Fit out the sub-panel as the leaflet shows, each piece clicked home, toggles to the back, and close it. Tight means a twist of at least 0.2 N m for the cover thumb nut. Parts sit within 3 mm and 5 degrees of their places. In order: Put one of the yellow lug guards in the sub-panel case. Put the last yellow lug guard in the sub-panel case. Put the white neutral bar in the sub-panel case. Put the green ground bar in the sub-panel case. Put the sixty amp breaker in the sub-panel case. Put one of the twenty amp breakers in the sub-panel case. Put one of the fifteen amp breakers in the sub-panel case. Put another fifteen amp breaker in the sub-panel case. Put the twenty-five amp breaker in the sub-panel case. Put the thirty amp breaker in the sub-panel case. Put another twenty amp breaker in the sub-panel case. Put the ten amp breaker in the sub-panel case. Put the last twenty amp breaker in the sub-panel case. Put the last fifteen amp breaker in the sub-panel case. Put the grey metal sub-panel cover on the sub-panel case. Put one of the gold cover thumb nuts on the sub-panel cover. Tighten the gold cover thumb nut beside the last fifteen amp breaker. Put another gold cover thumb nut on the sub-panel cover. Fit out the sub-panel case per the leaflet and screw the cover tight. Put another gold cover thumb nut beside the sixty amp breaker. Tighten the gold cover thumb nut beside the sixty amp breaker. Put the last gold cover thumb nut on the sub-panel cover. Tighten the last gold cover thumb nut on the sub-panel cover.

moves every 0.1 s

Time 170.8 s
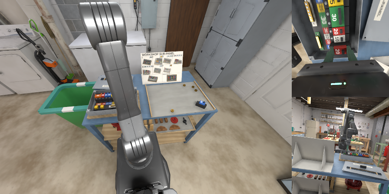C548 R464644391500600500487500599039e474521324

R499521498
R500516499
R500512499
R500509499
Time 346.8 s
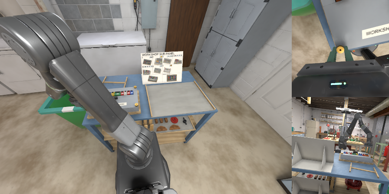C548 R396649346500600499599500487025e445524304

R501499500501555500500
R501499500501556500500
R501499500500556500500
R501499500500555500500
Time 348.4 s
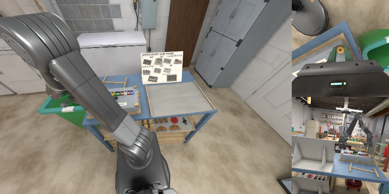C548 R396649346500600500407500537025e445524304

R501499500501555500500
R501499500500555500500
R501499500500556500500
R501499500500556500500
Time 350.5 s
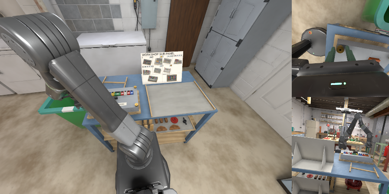C548 R396649346500600500451500587034e445524304

R501499500500445500500
R501500500499444500500
R501500500499444500500
R501499500500445500500
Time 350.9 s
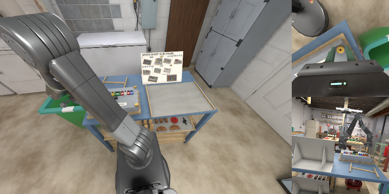C548 R396649346500600500402500521034e445524304

R501499499500445500500
R501499499500445500500
R501500500500445500500
R501499500500444500500
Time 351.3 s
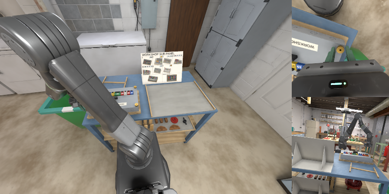C548 R396649346500600500419500441034e445524304

R501499500499444500500
R501499500499445500500
R501500500500445500500
R501500499500445500500
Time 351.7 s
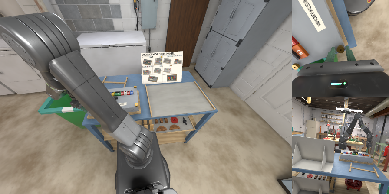C548 R396649346500600500491500400034e445524304

R501499499500445500500
R501499500500444501500
R501499500500444501500
R501500500500445500500
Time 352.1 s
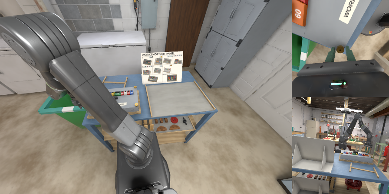C548 R396649346500600500569500427034e445524304

R501500500500445500500
R501499499500445500500
R501499499500445500500
R501499500500446500500
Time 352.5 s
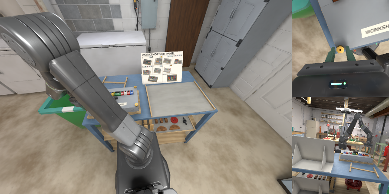C548 R396649346500600500600500503034e445524304

R501499500500456500500
R501499500500469500480
R501500500500483501500
hold
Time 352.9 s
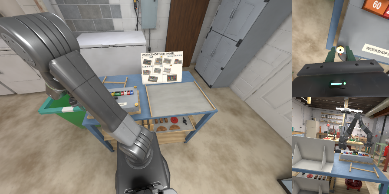C548 R396649346500600500586500550034e445524304

R501499499500500500500
R501499499
hold
hold
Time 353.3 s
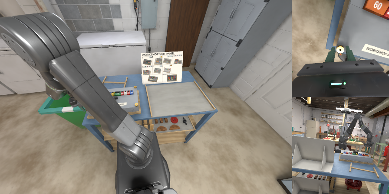C548 R396649346500600500586500550025e445524304

hold
R501499500500503500500
R501499500500516500500
R501499500500532500500
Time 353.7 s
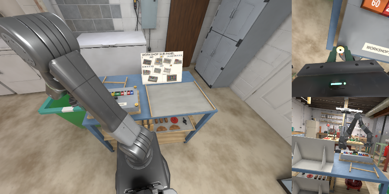C548 R396649346500600500591500541025e445524304

R501499500500545500500
R501499500500554500500
R501499500501558500500
R501499500501558500500
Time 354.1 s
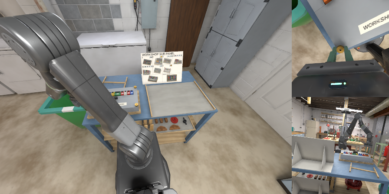C548 R396649346500600500594500465025e445524304

R501499500500558500500
R501499500500559500500
R502499500500559500500
R502499500500559500500
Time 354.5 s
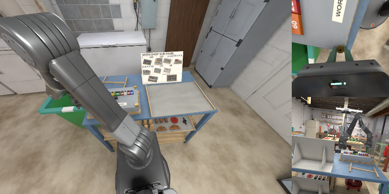C548 R396649346500600500532500405025e445524304

R502499500500559500500
R502499500500558500500
R502499500501558500500
R502499500501559500500
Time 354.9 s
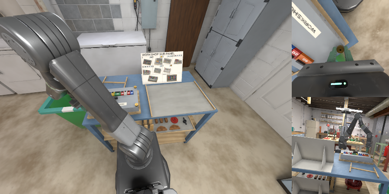C548 R396649346500600500446500416025e446524304

R501499500500559500500
R501500500500558500500
R501499500500558500500
R501499500500559500500
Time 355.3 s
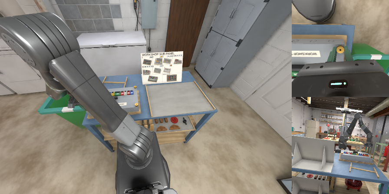C548 R396649346500600500401500489024e445524304

R501499500500559500500
R501499500500559500500
R501499500500559500500
R501499500500558500500
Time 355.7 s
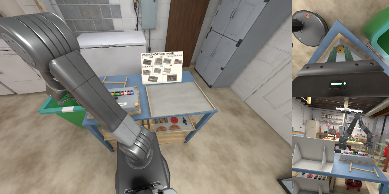C548 R396649346500600500429500571024e445524304

R501499500500558500500
R501499500500557500500
R501499500500550500500
R501499500500540500500
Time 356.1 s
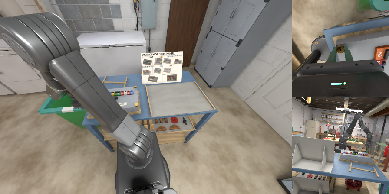C548 R396649346500600500505500600024e445524304

R501499500500523500500
hold
hold
hold
R501499500500500500510
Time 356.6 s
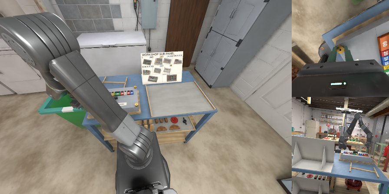C548 R396649346500600500525500597024e445524304

R501499500500500500509
hold
hold
R501500499500494500500
